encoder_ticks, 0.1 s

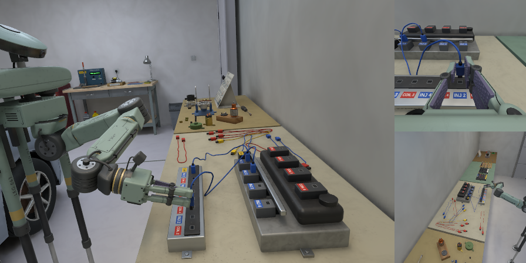R joints -15 108 99 105 144 98 -106, 848 -226 113, 91 28 -30, 29 -96 0, 18. Torso joints 592. Base. Camera 1068 -760 447, -29 91 -29, 96 28 -8
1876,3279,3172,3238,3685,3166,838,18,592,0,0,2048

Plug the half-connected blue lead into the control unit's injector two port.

1879,3273,3188,3244,3706,3169,824,0,592,0,0,2048
